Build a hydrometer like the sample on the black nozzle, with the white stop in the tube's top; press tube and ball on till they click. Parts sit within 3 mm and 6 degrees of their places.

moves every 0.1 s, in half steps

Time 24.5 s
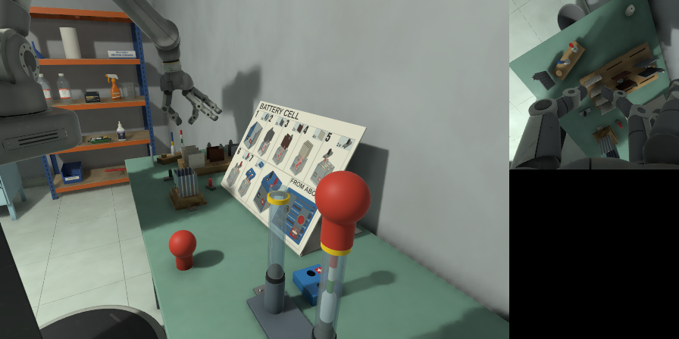C522 R433555518510598516599492490023t500476676i530625657m500523678r470622659e366422461

R463516583502508499500
R470514570502506499500
R475512560500504500500
R480508548500504500500
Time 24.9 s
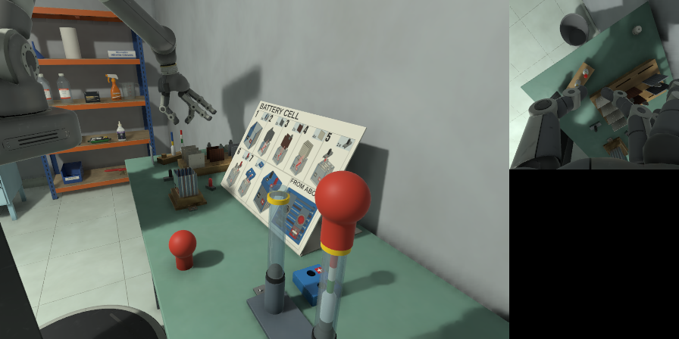C522 R427558533511598515599491486023t500476676i530625657m500523678r470622659e360430470

R484506536
R491504524502502499500
R494502514
hold
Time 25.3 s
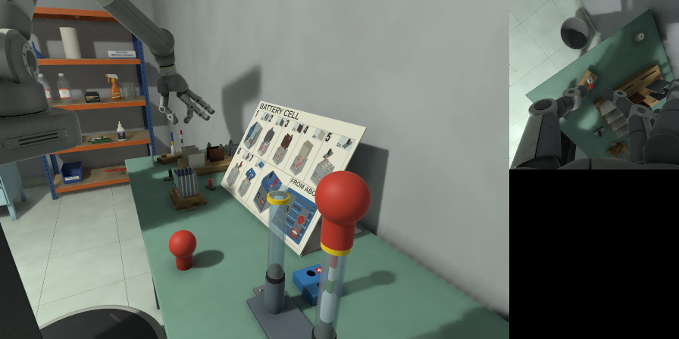C522 R425559538511598516598491484023t500476676i530625657m500523678r470622659e357433473

hold
hold
hold
R500510500
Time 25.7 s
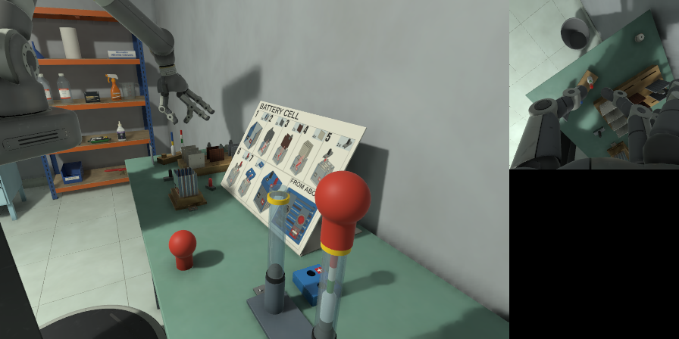C522 R425559538511598516598491484023t500476676i530625657m500523678r470622659e357433473

R500522500
R499532498
R499536498
R499532498
